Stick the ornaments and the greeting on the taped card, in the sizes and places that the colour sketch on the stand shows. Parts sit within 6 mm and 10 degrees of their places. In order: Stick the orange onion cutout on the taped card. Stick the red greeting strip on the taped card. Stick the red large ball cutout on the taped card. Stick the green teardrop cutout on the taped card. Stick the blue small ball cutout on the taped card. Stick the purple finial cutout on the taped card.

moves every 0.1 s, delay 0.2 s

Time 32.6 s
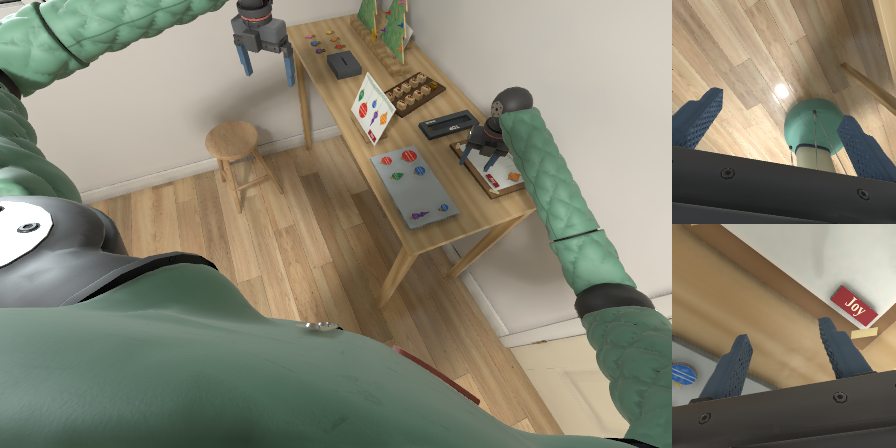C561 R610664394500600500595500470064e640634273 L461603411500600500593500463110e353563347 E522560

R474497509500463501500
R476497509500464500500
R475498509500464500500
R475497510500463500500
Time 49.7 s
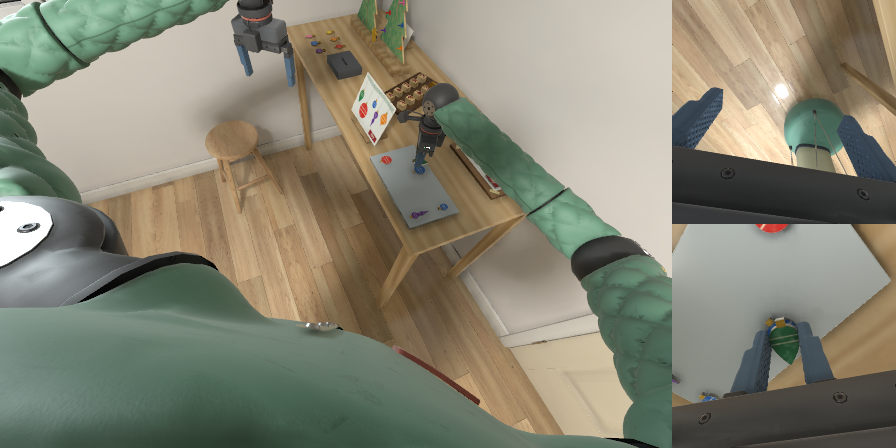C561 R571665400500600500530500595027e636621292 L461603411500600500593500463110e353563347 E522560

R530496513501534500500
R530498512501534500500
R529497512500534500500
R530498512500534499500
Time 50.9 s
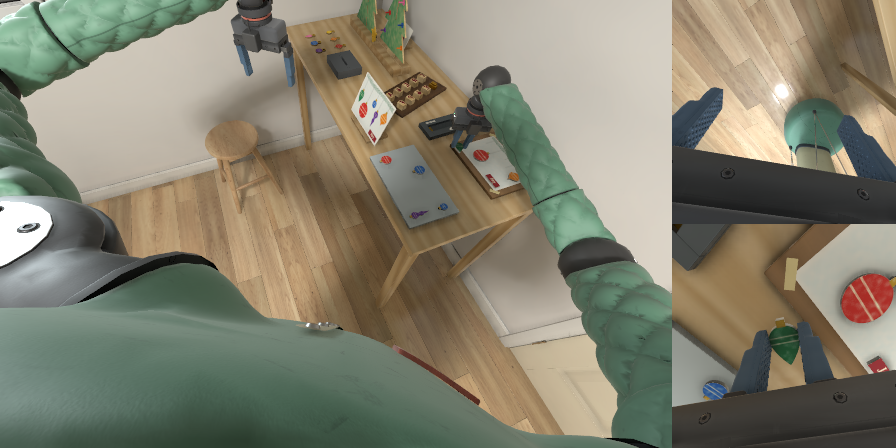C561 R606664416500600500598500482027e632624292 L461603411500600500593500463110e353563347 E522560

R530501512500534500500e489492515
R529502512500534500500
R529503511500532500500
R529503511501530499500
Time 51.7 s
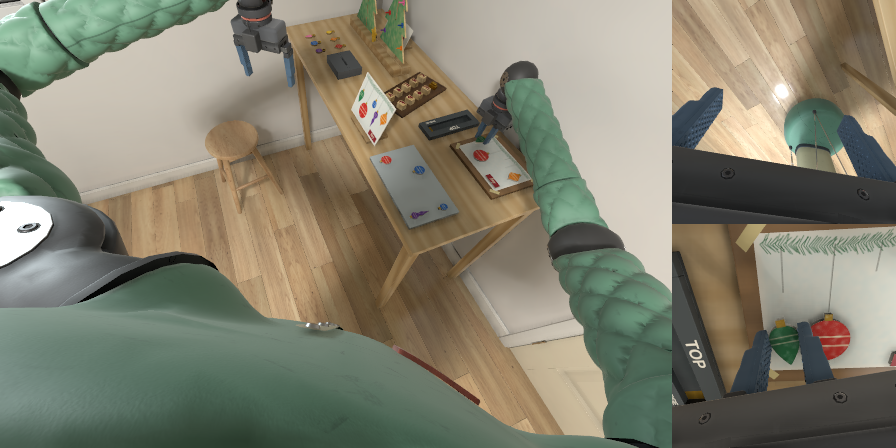C561 R629667426500600500548500412027e626621299 L461603411500600500593500463110e353563347 E522560

R502501500500506500500
hold
hold
hold
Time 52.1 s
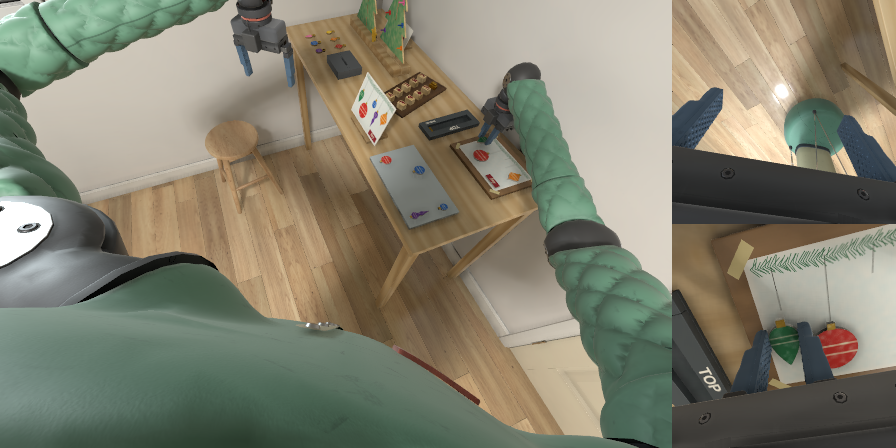C561 R632669428500600500535500406027e625621300 L461603411500600500593500463110e353563346 E522560

R500503498
R500507497
R500509497
R501506498
R501505499
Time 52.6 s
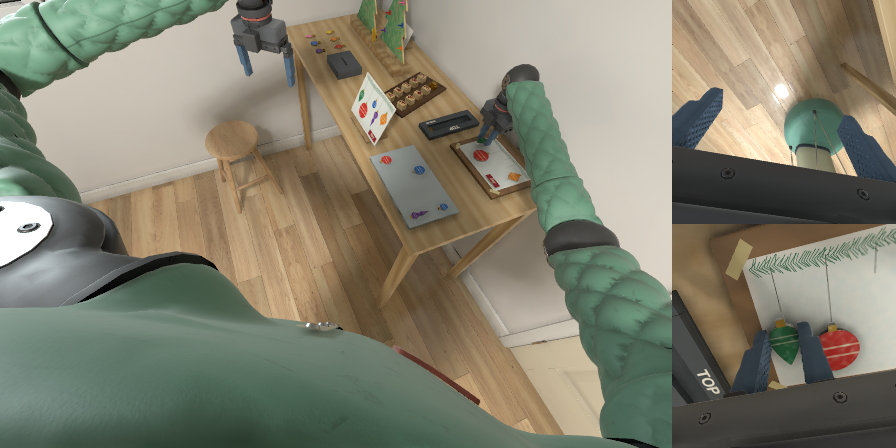C561 R631671427500600500535500406027e624621300 L461603411500600500593500463110e353563347 E522560

R500503499
R500501499
R500500498500501500510
R501499498500501500505
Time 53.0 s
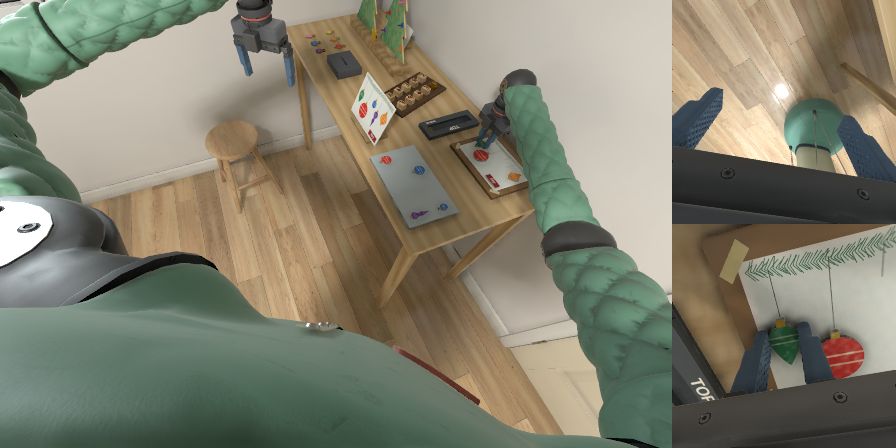C561 R632673427500600500535500406027e624622300 L461603411500600500593500463110e353563347 E522560

hold
hold
R500498499
R500494499
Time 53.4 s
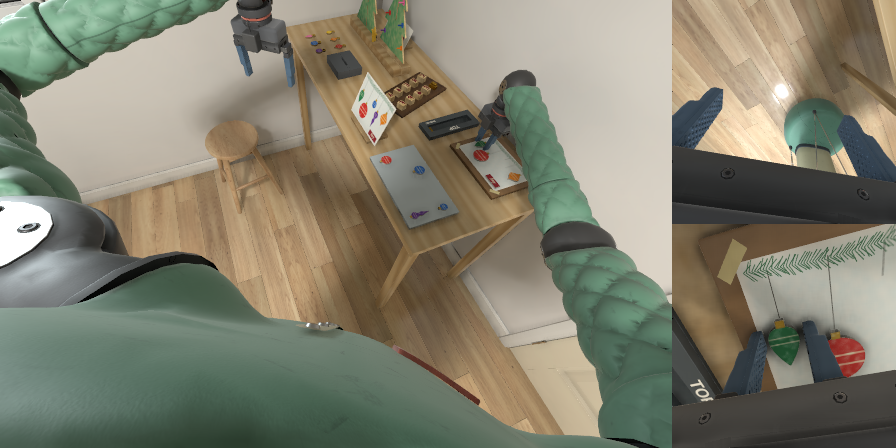C561 R632674427500600500534500406032e624622300 L461603411500600500593500463110e353563347 E522560

R500491499
R500491498
R500495498
hold
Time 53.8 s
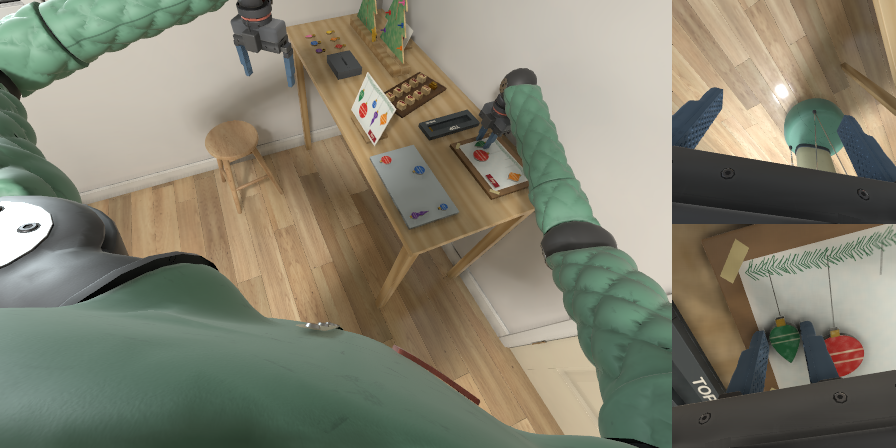C561 R632672427500600500535500406032e624622300 L461603411500600500593500463110e353563346 E522560

R501498499501500500481
hold
hold
hold
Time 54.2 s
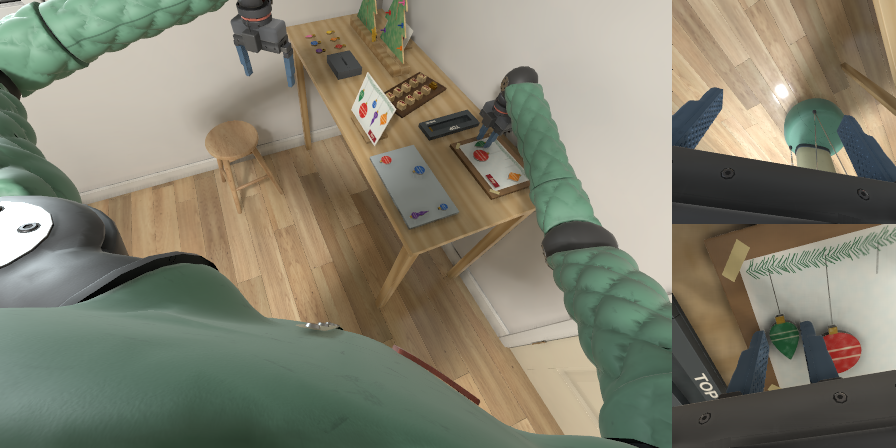C561 R632671427500600500535500406032e624622300 L461603411500600500593500463110e353563347 E522560

hold
R500501499
R500503499
R500504498
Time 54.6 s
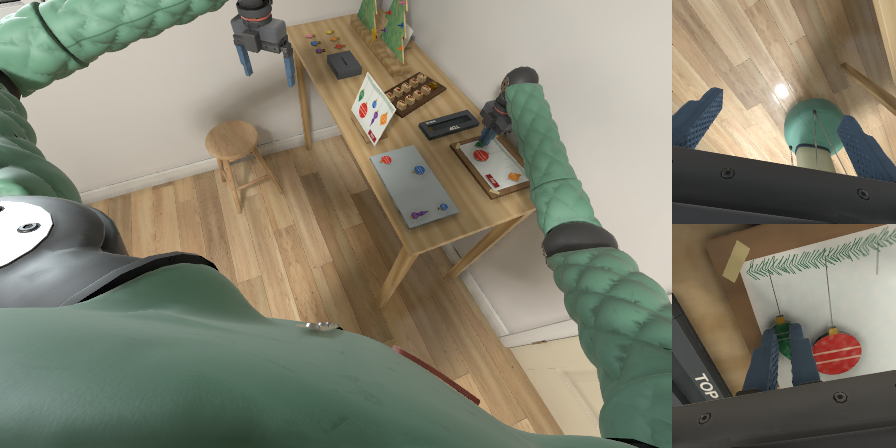C561 R632671427500600500534500406013e624622300 L461603411500600500593500463110e353563347 E522560

R500503498
hold
hold
R500499497
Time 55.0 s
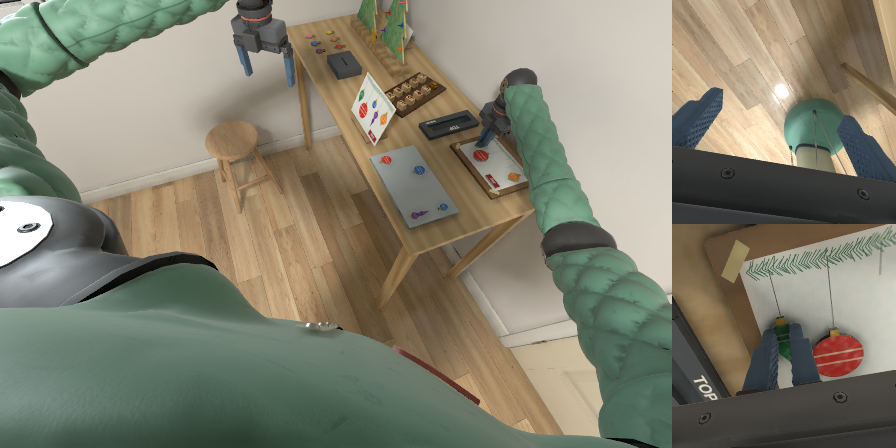C561 R632672428500600501535501406013e624622300 L461603411500600500593500463110e353563347 E522560

R498495496500499500500
R495489491500494500500
R491484486500488500524e507498497
R488484479500480501500
R486486475500474501500
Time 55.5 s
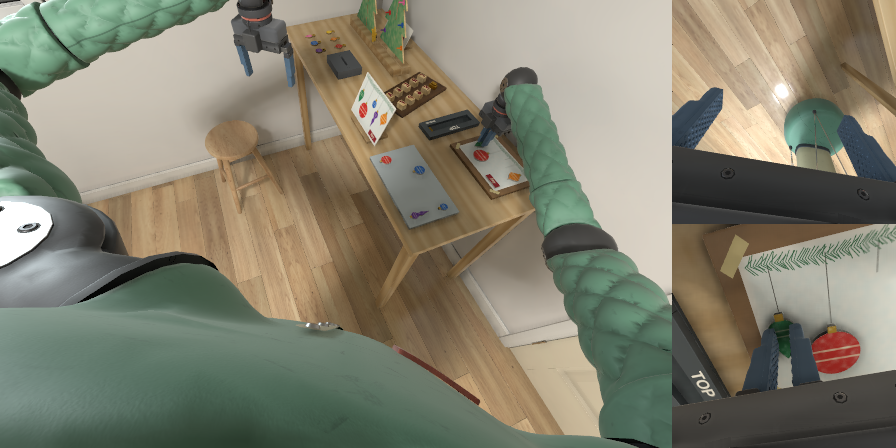C561 R630671426500600500538500407013e625623298 L461603411500600500593500463110e353563346 E522560

R484489474500469500500
R483491474500465500500
R482494473499463500500
R482495473499464500500
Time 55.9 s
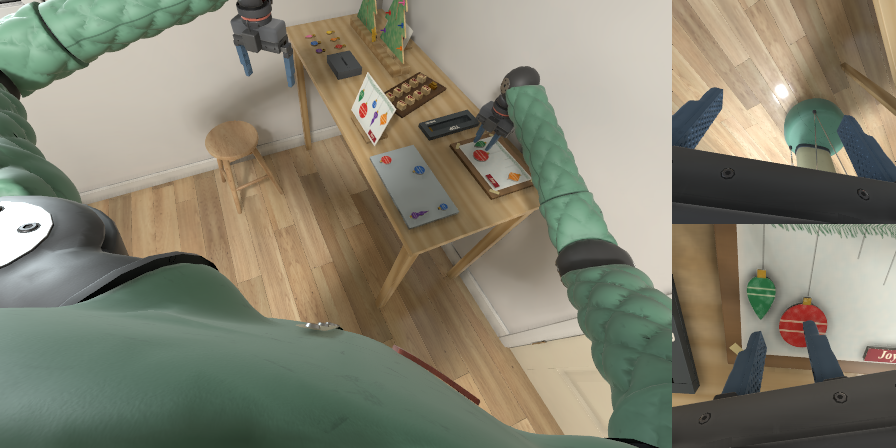C561 R625665418500600501567501426037e632626291 L461603411500600500593500463110e353563347 E522560

R482495472500463500500
R483495472500464501500
R483496472499464501500e515496489
R483497473499464500500e515494491
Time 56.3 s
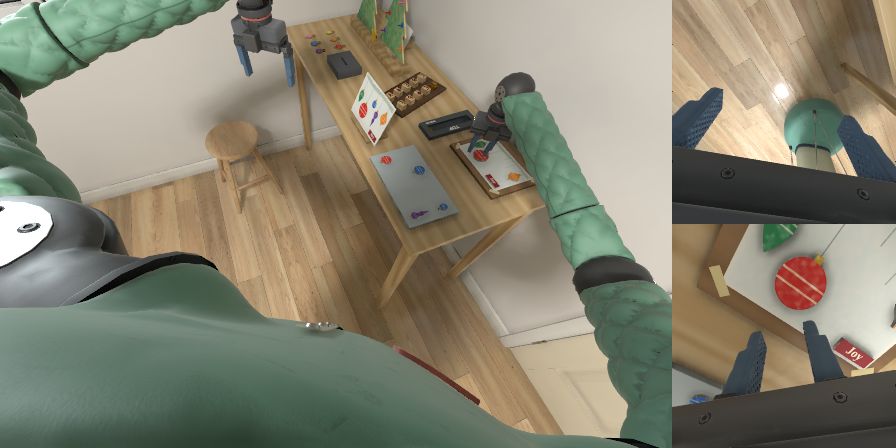C561 R617663407501600501595500469037e639627282 L461603411500600500593500463110e353563347 E522560

R483497474500464500500
R482498473500463501500
R482498472500464501500
R481499472500463500500
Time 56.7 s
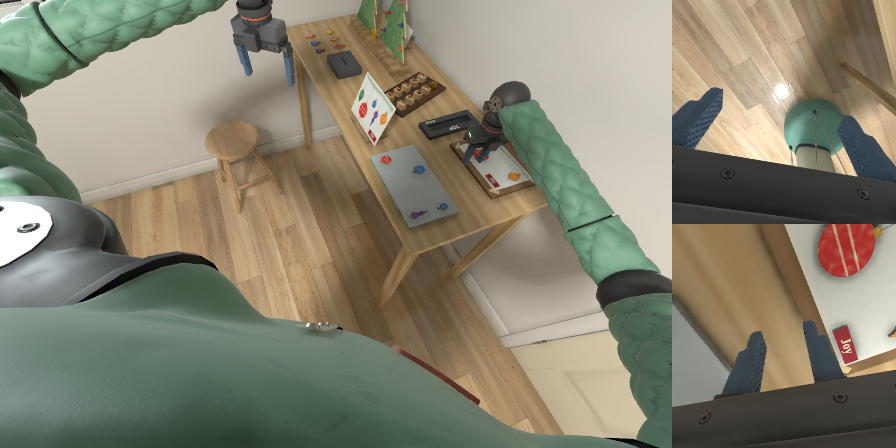C561 R610662396501600501598499520037e646626276 L461603411500600500593500463110e353563347 E522560

R483499473500464500500
R483499473499464500500
R483499472499464500500
R482500473500464500500
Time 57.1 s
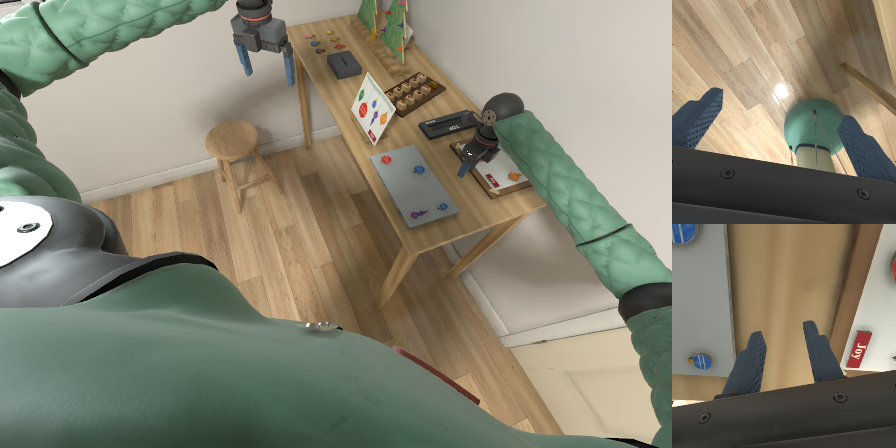C561 R602662385500600501575499566037e653624270 L461603411500600500593500463110e353563347 E522560

R482501473500464501500
R482501472500464501500
R483501472500465500500
R483502473500467500500
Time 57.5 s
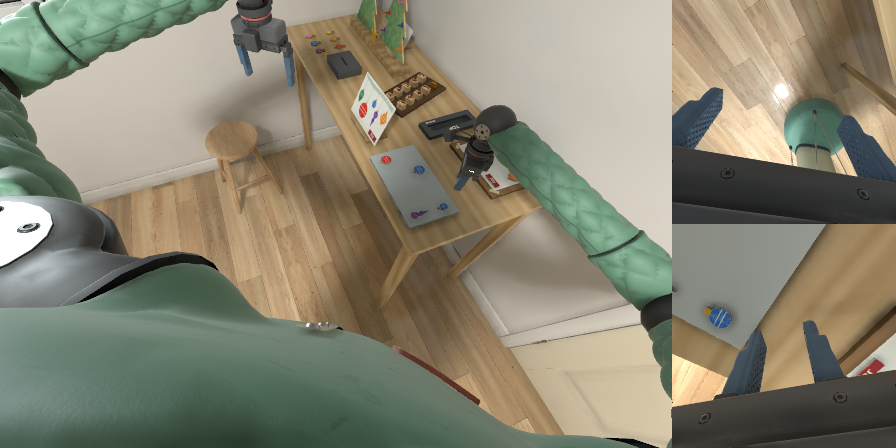C561 R595663374500600501532499595037e658621265 L461603411500600500593500463110e353563347 E522560

R485502477499472500500
R488502482499477500500
R492502487500482500500
R496502492500488501500
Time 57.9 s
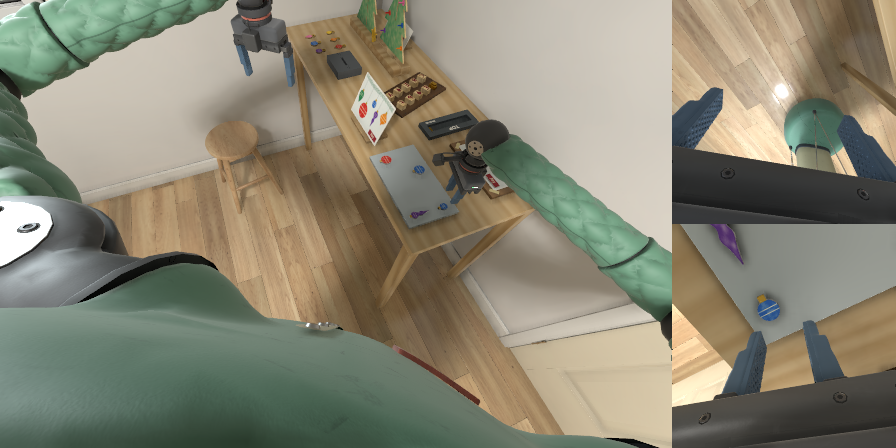C561 R589664365500600501490499600037e662618262 L461603411500600500593500463110e353563347 E522560

R499501496500493501500
hold
hold
hold
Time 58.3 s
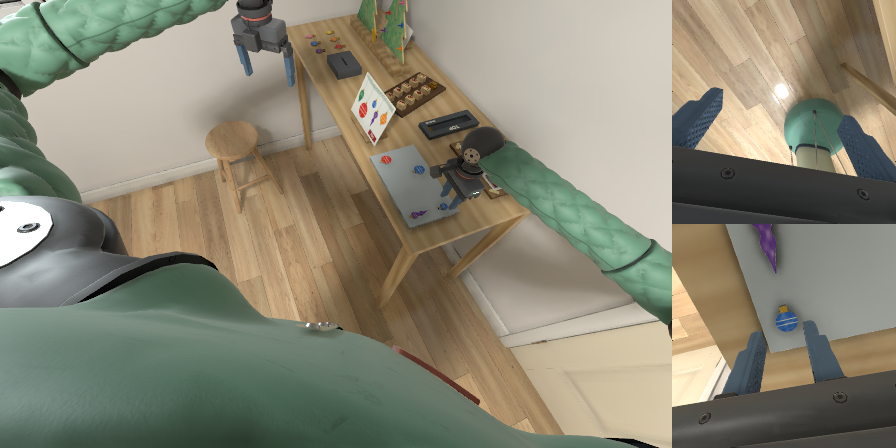C561 R586665361500600500467500594037e663617261 L461603412500600500593500463110e353563347 E522560

R499505501
R499512502
R499515502
R501513501
R501510500
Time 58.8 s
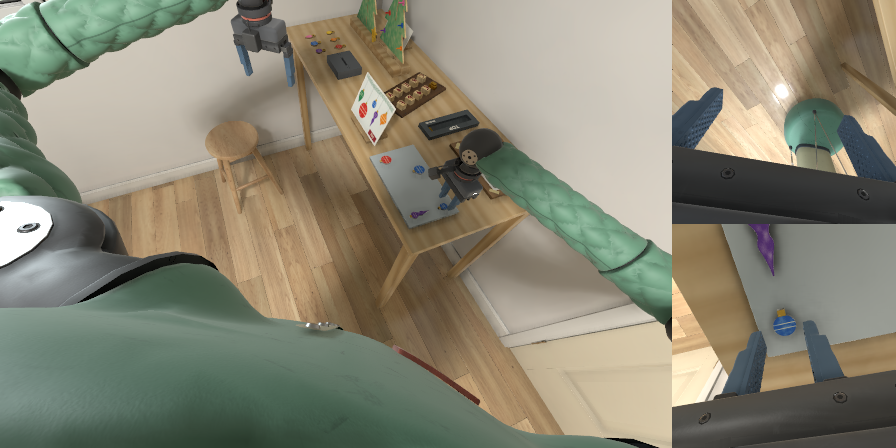C561 R585668362499600500466500594037e662618261 L461603412500600500593500463110e353563347 E522560

R500507499
R500503499
hold
hold
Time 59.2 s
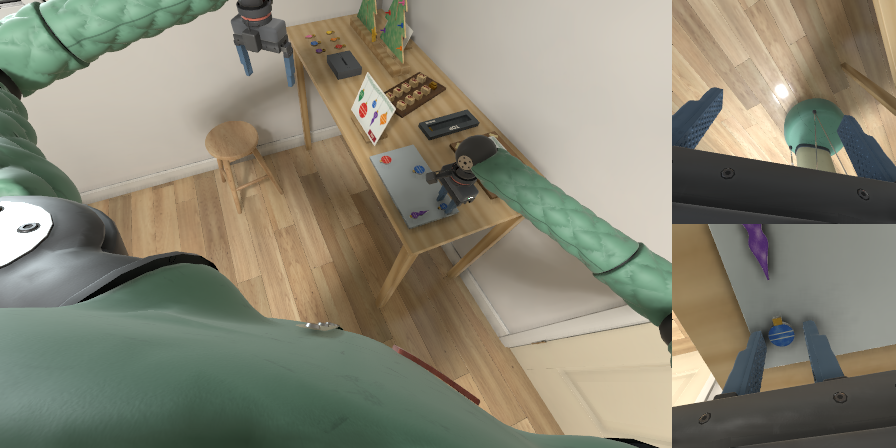C561 R585673362500600500466500594037e661620261 L461603411500600500593500463110e353563347 E522560

R500499498500500500483
hold
hold
R501499499
hold
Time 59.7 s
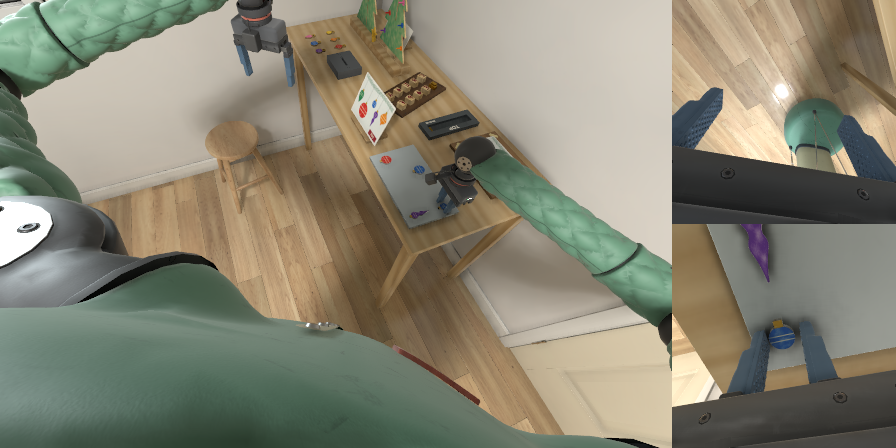C561 R585673362500600500467500594023e661620261 L461603412500600500593500463110e353563347 E522560

hold
R500499499500500500496
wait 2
R501495499
R502492501
R506488504500505500500
R511486507500511500500
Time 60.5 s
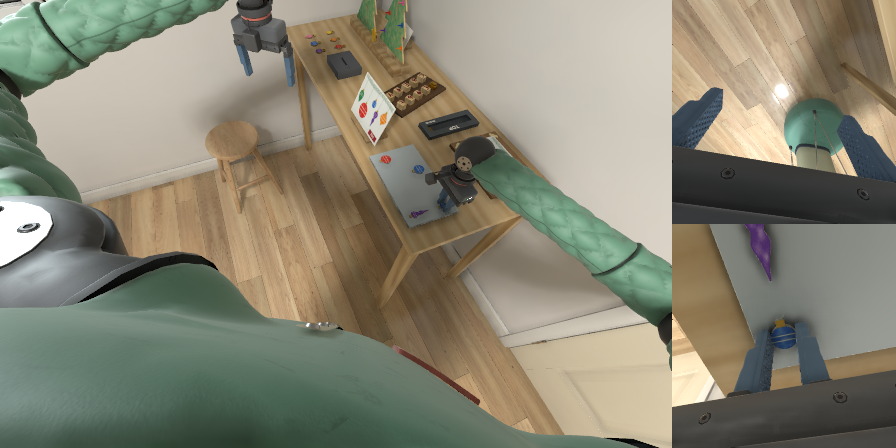C561 R585673362500600500466500594023e661620261 L461603412500600500593500463110e353563347 E522560

R516486511501519500500
R519488513500524500500
R520490515500529500500
R521492516500532500500
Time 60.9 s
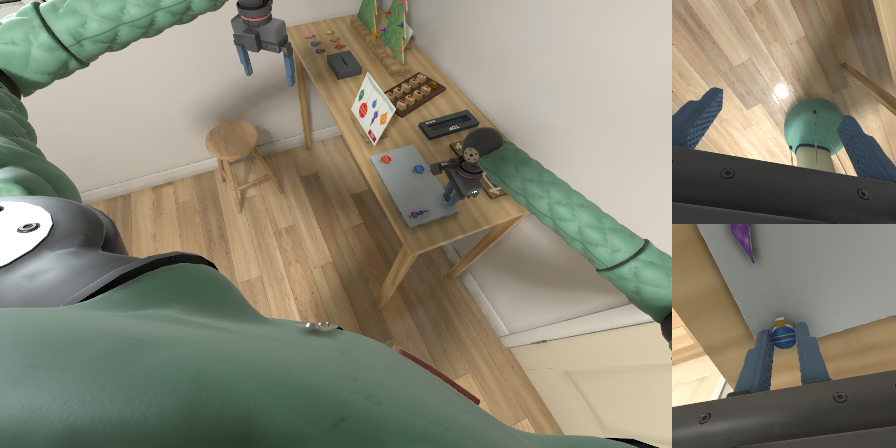C561 R588669364500600500476500597023e662619261 L461603412500600500593500463110e353563347 E522560

R521494515500534500500
R522494516500534499500
R521495516500533499500
R522495516501534500500
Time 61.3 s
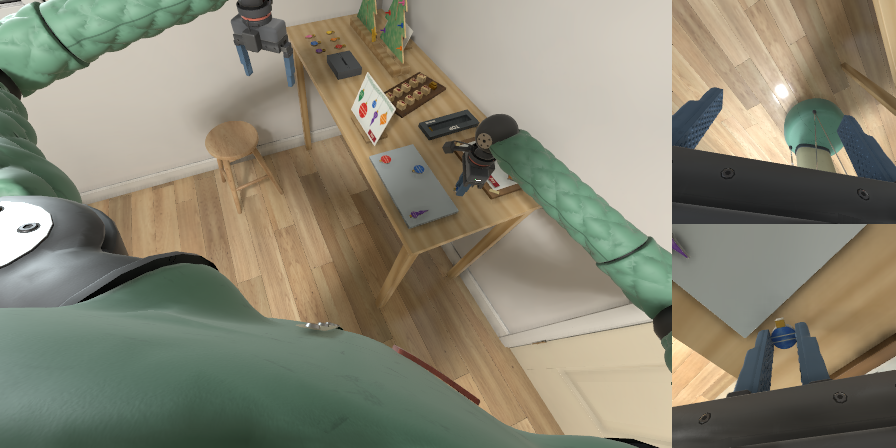C561 R597665372499600500525500597023e660620262 L461603412500600500593500463110e353563347 E522560

R522497516501535500500
R521497516500534500500
R521498516500533500500
R522498516500533500500
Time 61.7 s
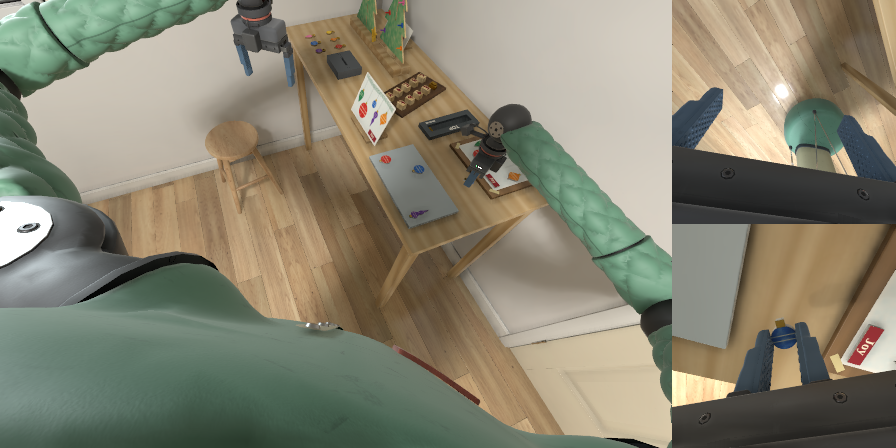C561 R606664379500600500567500574023e657623263 L461603411500600500593500463110e353563347 E522560

R521498515500533499500
R522498516500534499500e489502514
R522499516501534500500
R522499516501533500500
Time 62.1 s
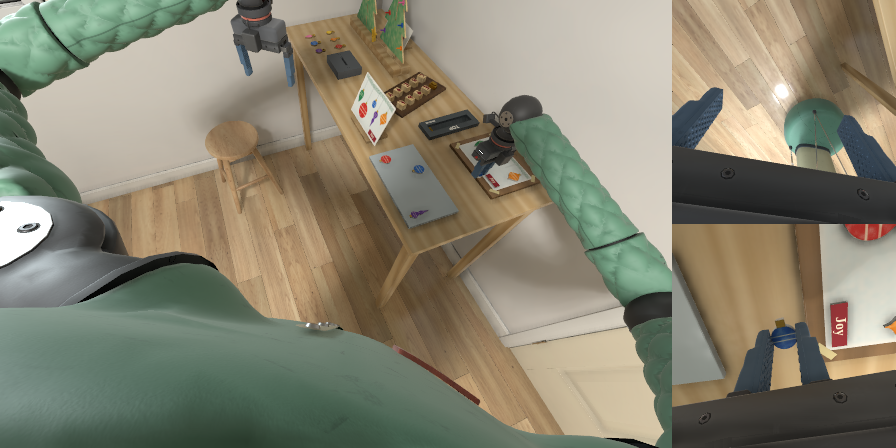C561 R615663386500600500594500534023e653626266 L461603411500600500593500463110e353563347 E522560

R521500515500533500500
R521499516500534500500
R521500516500534499500
R522501516500533499500
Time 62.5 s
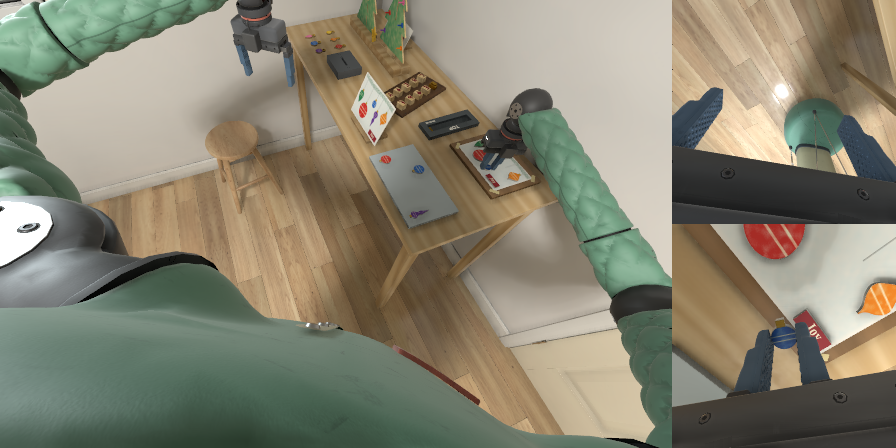C561 R624664393499600500599501487023e649627270 L461603411500600500593500463110e353563347 E522560

R521501516501534500500
R522502516501533500500
R521503516500533500500
R521503515500530499500
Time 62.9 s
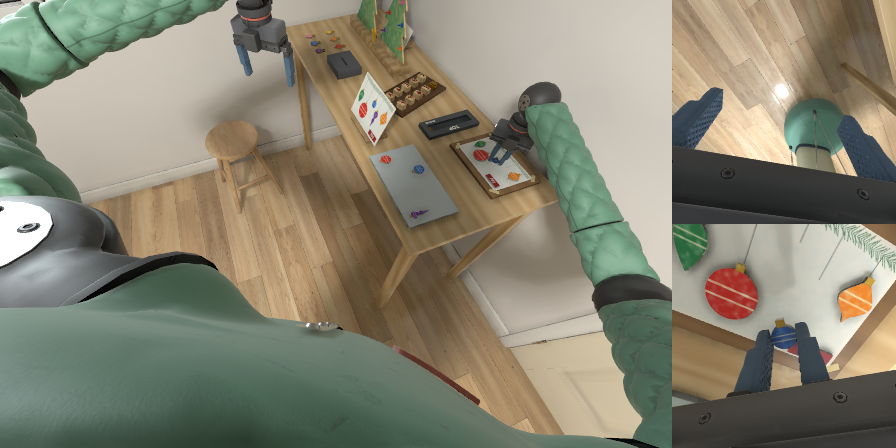C561 R632665400500600500582500442023e644628275 L461603411500600500593500463110e353563347 E522560

R517504512500526499500
R514505509501522499500
R508505506501517500500e491496513
R505503502500512500500
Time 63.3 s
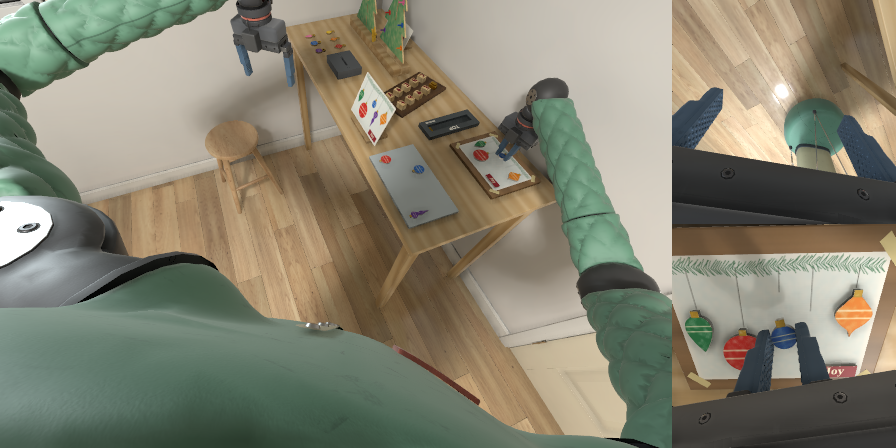C561 R640667407500600500550500413023e639628281 L461603411500600500593500463110e353563347 E522560

R503501500500506500500
hold
hold
hold
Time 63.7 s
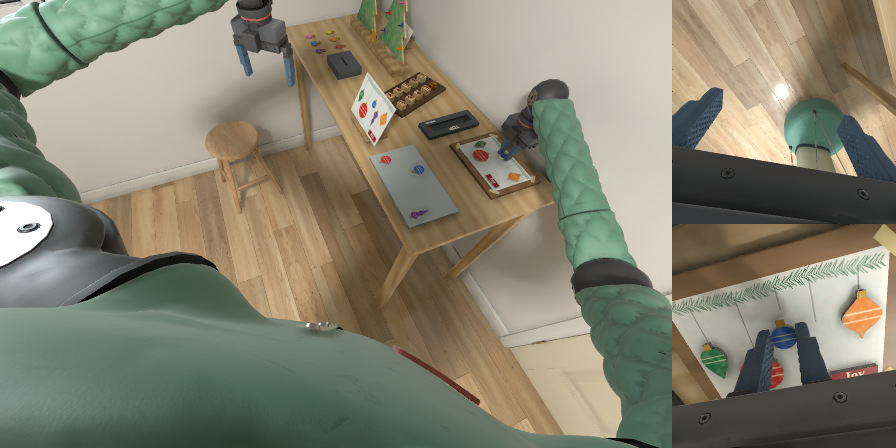C561 R643669409500600500533500406023e637629283 L461603411500600500593500463110e353563347 E522560

R500502498500499500500
R500505498500498500500
R500507498
R500507498
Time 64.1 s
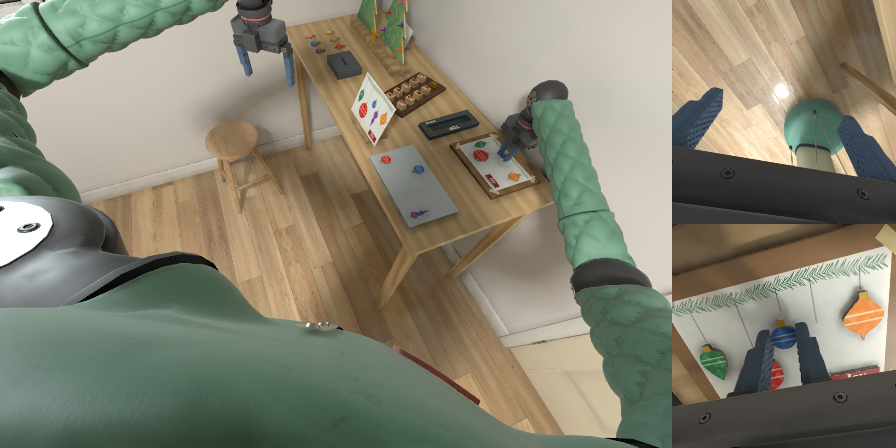C561 R643670409500600500534500406023e637629283 L461603411500600500593500463110e353563347 E522560

R500506498
R500504498
R500501499
R500500499501500500510
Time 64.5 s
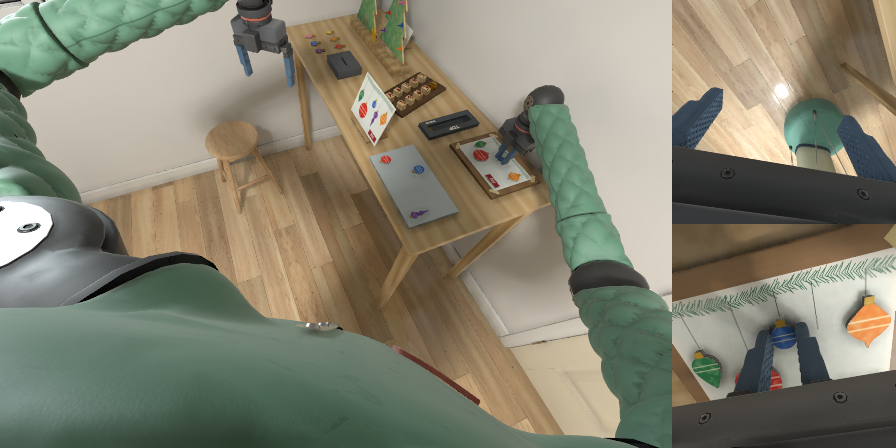C561 R643673409500600500535500406023e636630282 L461603411500600500593500463110e353563347 E522560

R500500499501500500505
hold
hold
hold
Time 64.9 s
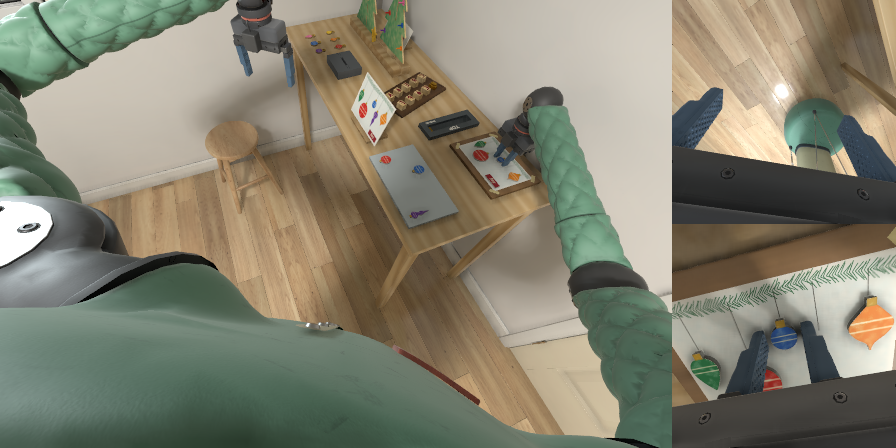C561 R643674409500600500535500406033e636630282 L461603411500600500593500463110e353563347 E522560

hold
R500497499
R501494498
R501491498
R501492499
R500495499
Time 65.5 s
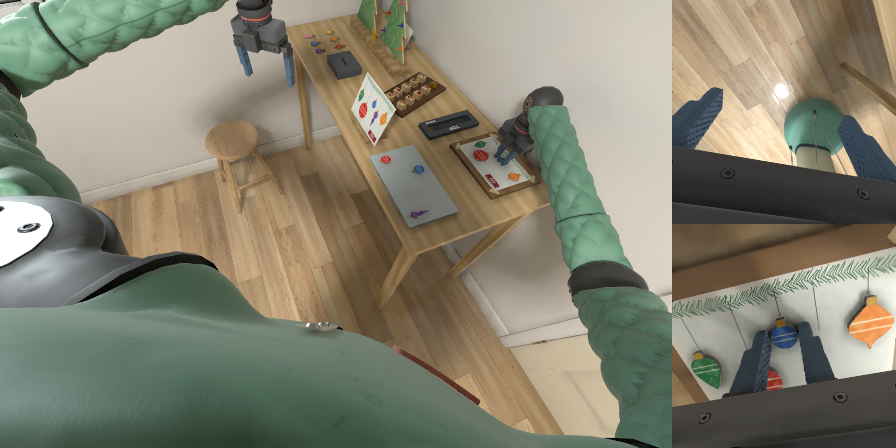C561 R642673409500600500535500406028e636630282 L461603411500600500593500463110e353563347 E522560

hold
R500498499500500500486
R500499499
hold
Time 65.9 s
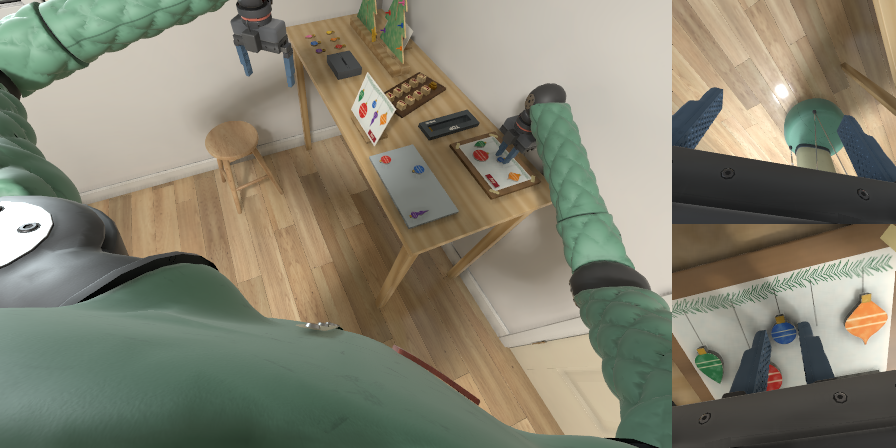C561 R643671409500600500535500406028e637629282 L461603411500600500593500463110e353563347 E522560

hold
hold
R501501498
R501503498
R500504499
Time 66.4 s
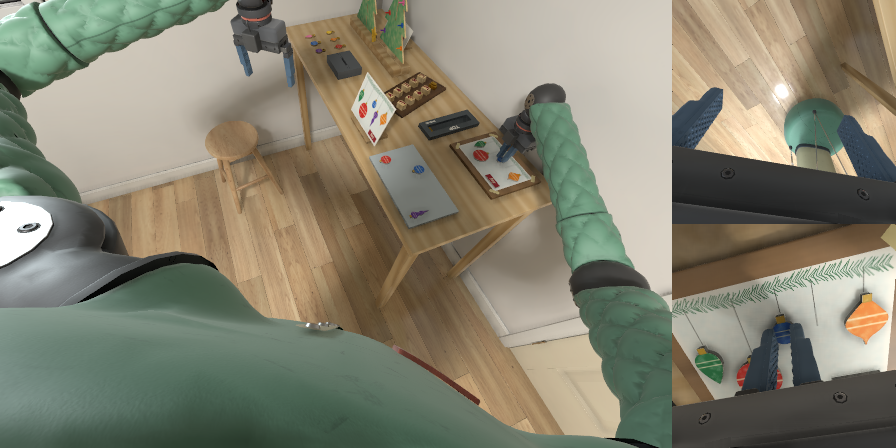C561 R642671409500600500535500406014e636629282 L461603411500600500593500463110e353563347 E522560

R500504499
R500504499
hold
hold
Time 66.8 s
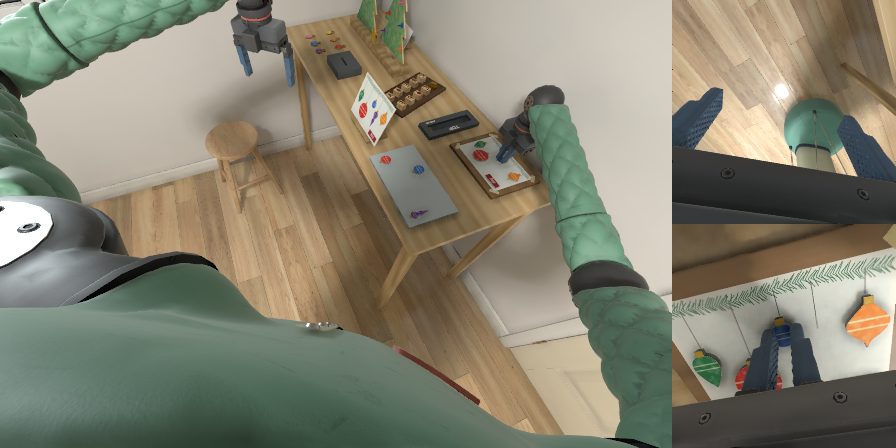C561 R643672409500600500535500406014e636630282 L461603411500600500593500463110e353563347 E522560

R499500498
R497495496500499500500
R490489492500494500500
R483483487500488500524
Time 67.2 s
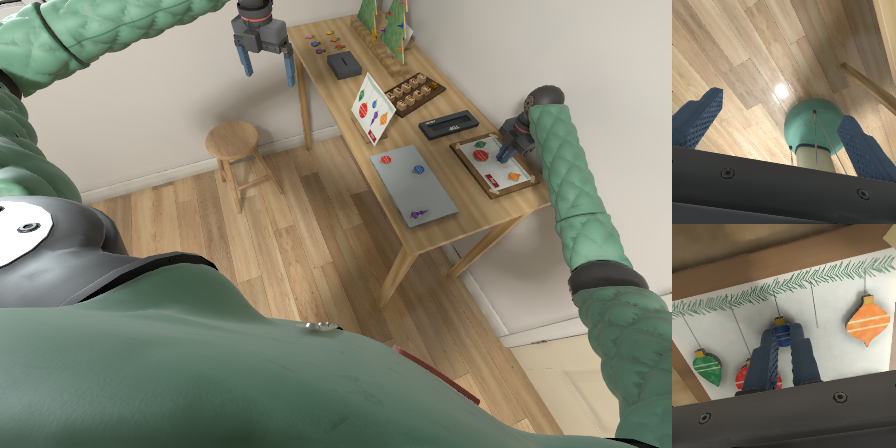C561 R643672409500600500535500406014e636630282 L461603412500600500593500463110e353563347 E522560

R477483481500480501500
R473485479500474501500
R470489478500468500500
R470492478500465500500e511497491
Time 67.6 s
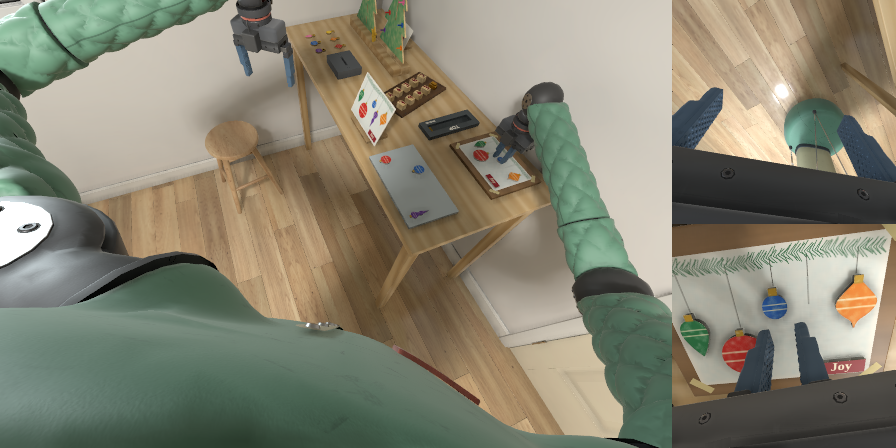C561 R638668405500600500545500411022e638631278 L461603411500600500593500463110e353563346 E522560

R470494478500464500500
R471494478500464500500
R469495477499463501500
R470496477499463501500
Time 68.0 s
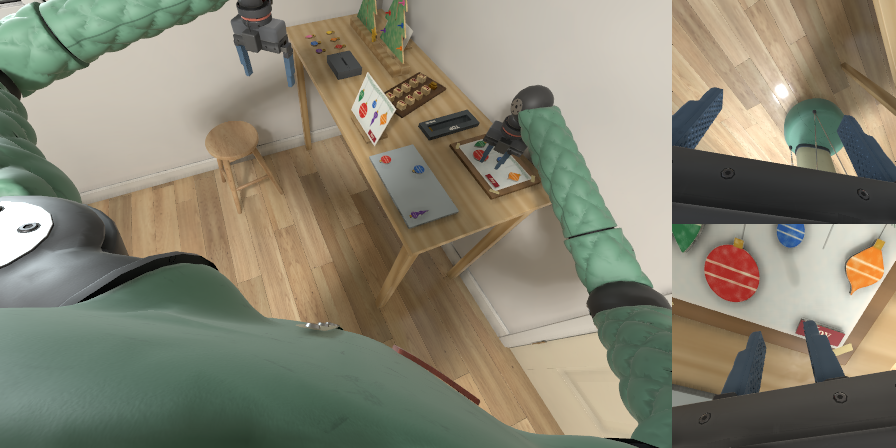C561 R624664396501600501584500445038e644631272 L461603411500600500593500463110e353563347 E522560

R469496477500463501500
R470497478500464500500
R469497478500464500500
R468498477500463500500
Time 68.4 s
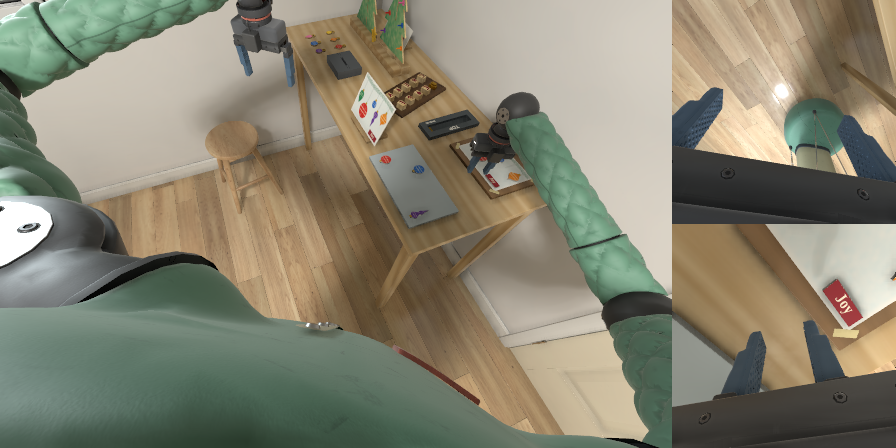C561 R611663387500600500600500495038e648630267 L461603411500600500593500463110e353563347 E522560

R470498477500464501500
R470499477499464501500
R470499478499464500500
R469499477500463500500
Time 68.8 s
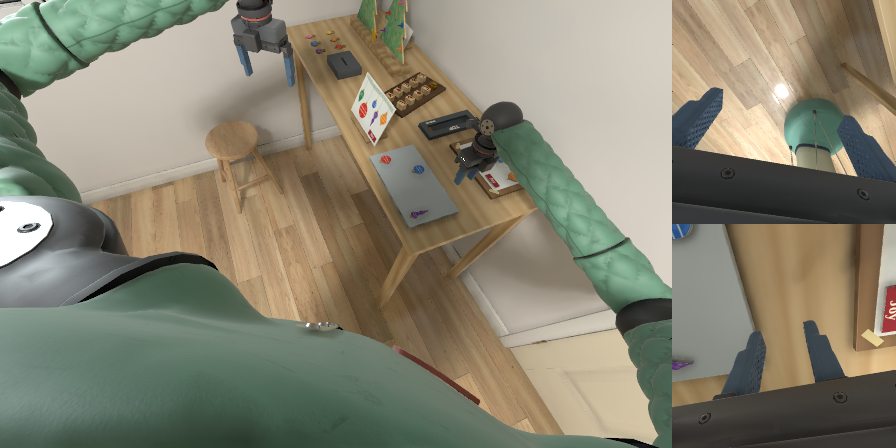C561 R598662378500600501589500545038e652628264 L461603411500600500593500463110e353563347 E522560

R470499478500464500500
R469500477500463500500
R469500477500463501500
R469501477500464501500
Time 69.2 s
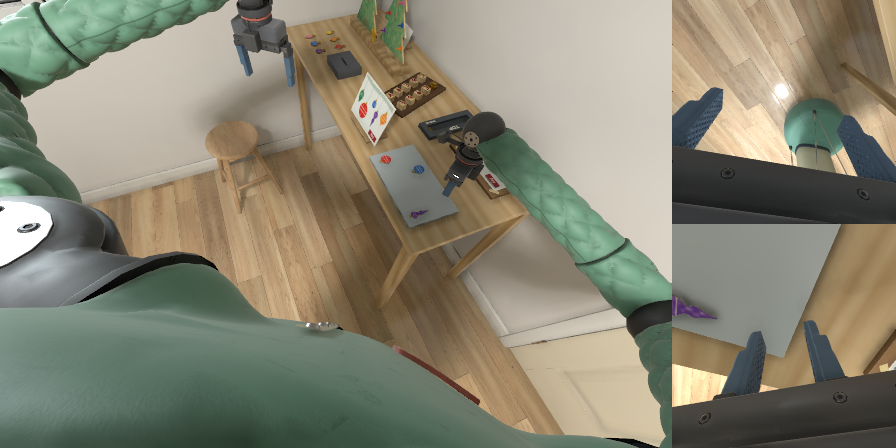C561 R586663369500600500555499583038e655626264 L461603411500600500593500463110e353563347 E522560

R470501477500466500500
R471502478500467500500
R475502481500472500500
R479502484500477500500
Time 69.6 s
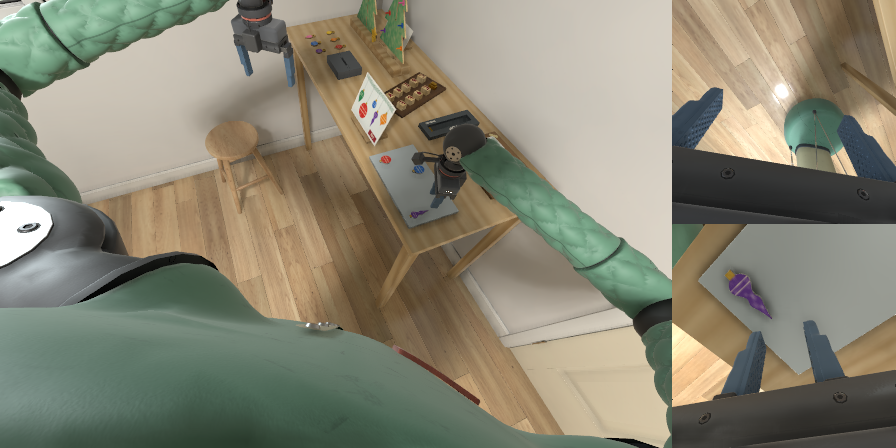C561 R573663360500600501506499600038e656624265 L461603411500600500593500463110e353563347 E522560

R486502488500482500500
R493502493499488501500
R498501497499494501500
R499499499500497500500
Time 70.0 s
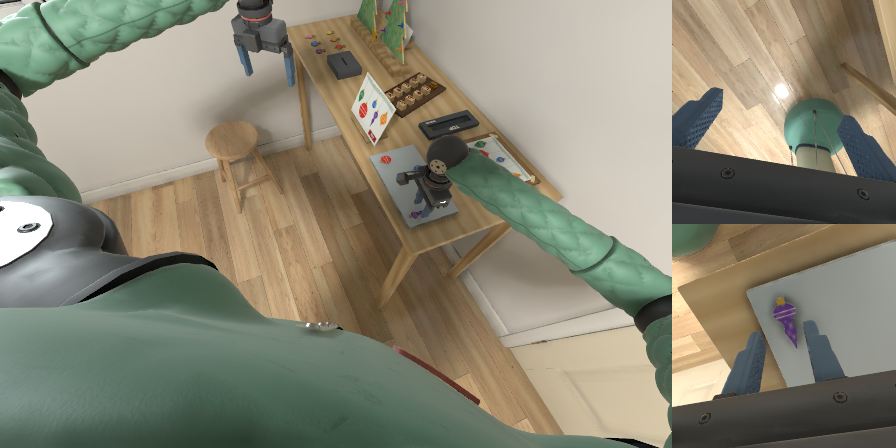C561 R564665354500600501472499596038e656622267 L461603412500600500593500463110e353563347 E522560

R500498499
hold
hold
hold
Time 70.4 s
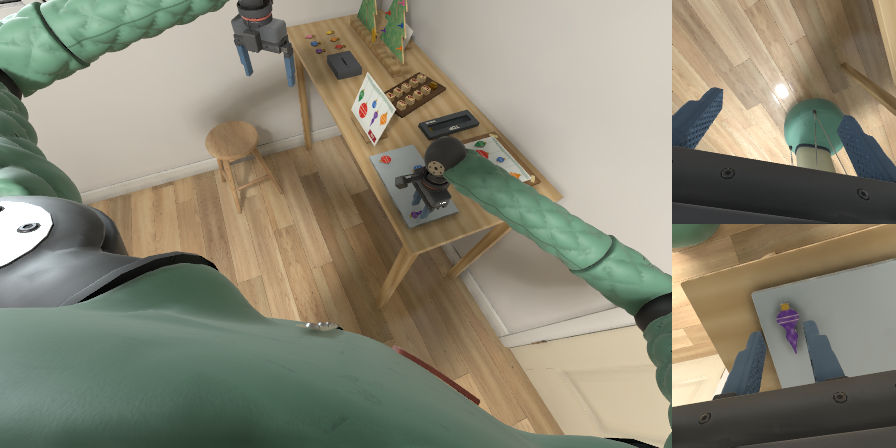C561 R563665353500600500465500594038e656622268 L461603412500600500593500463110e353563347 E522560

R501499499
R501500499
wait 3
R500505501
R499511503
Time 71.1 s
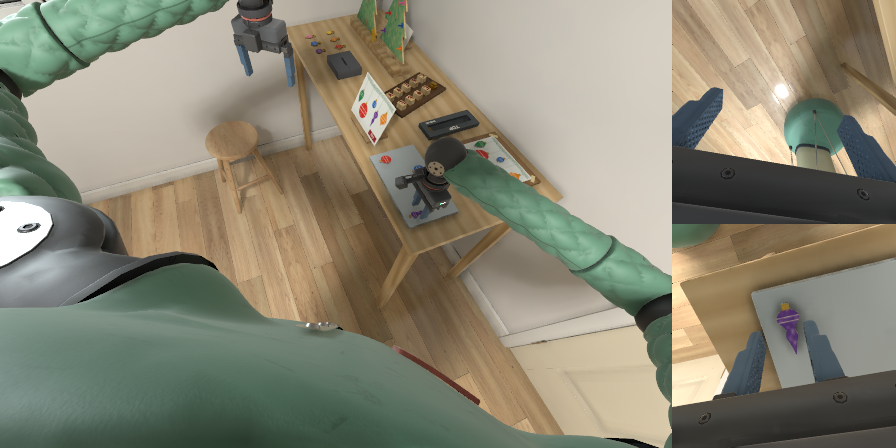C561 R563666353500600500466500594038e656622267 L461603412500600500593500463110e353563347 E522560

R499515503
R500513502
R500511500
R500507499
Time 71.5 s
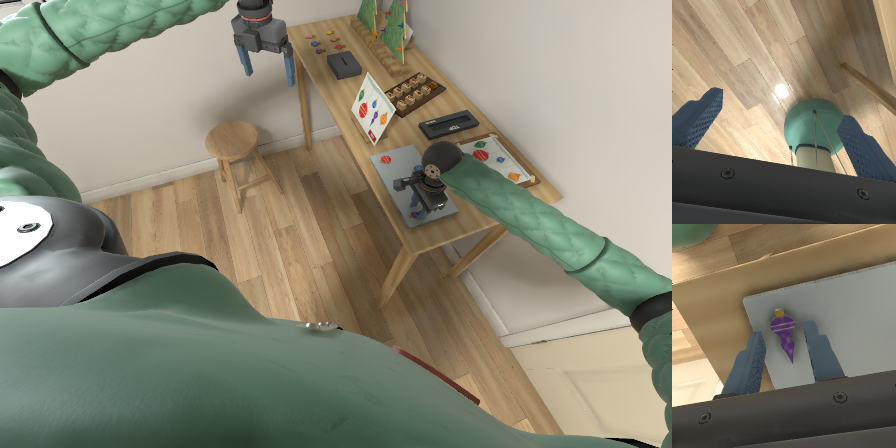C561 R563670355500600500466500594038e655623268 L461603412500600500593500463110e353563347 E522560

R500503499
hold
hold
R500499498500500500483
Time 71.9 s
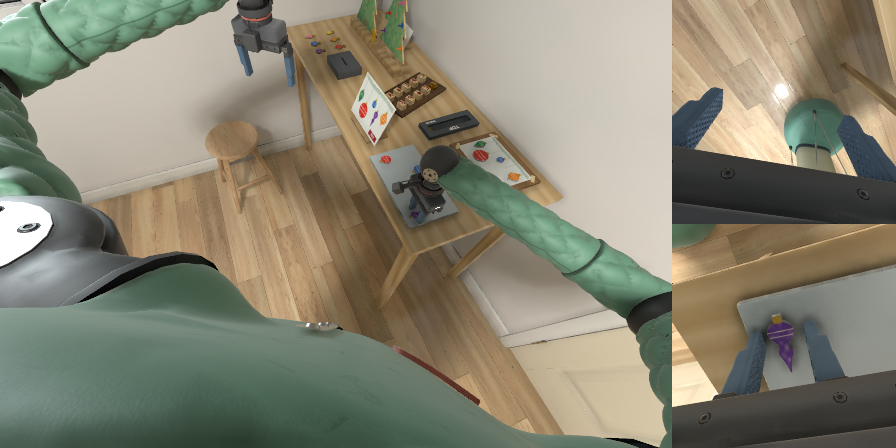C561 R563673355500600500466500594038e654624267 L461603411500600500593500463110e353563347 E522560

hold
hold
hold
R501499499
R501499499500500500496
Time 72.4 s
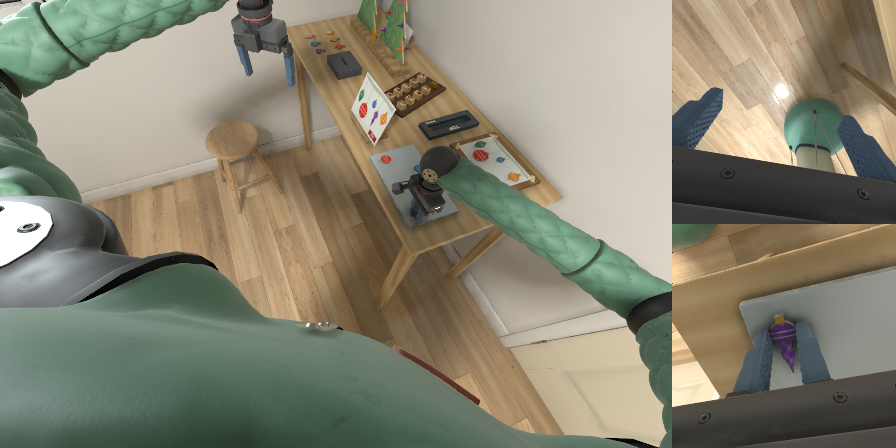C561 R563673355500600500466500594023e654624267 L461603412500600500593500463110e353563347 E522560

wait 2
R502495500
R504490501500501500500
R510486504500506500500
R516485508500512500500
R524486512500520500500
